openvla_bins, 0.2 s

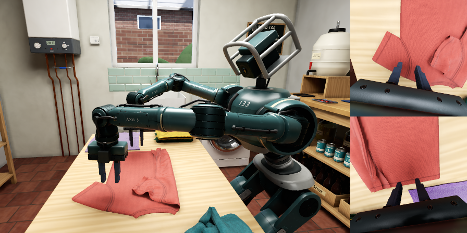R -179 125 970, -2 96 26, -99 2 -15, 34. L -208 199 669, -1 97 26, 100 2 -2, 34. Base. Camera 1230, 1 -97 -26

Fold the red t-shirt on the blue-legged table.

125 129 128 128 128 128 79 125 129 128 125 133 131 78 128 128 128
